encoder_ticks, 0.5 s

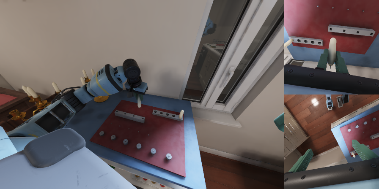R joints 139 34 -67 109 128 -116 89, 335 -147 479, 0 0 -100, 0 100 0, 110. L joints 87 47 -50 104 66 -103 49, 546 283 228, 28 -1 -96, -6 100 -3, 20. Torso joints 446. Base. Head 30 36. Camera 166 44 585, 70 40 -59, 50 -87 0
3634,2435,1289,3285,3500,734,3056,110,3036,2579,1485,3235,2796,876,2604,20,446,0,0,2048,2390,2462

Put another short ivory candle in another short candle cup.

3634,2435,1288,3286,3499,734,3056,110,2979,2798,1553,3360,2902,868,2712,0,447,0,0,2048,2390,2462
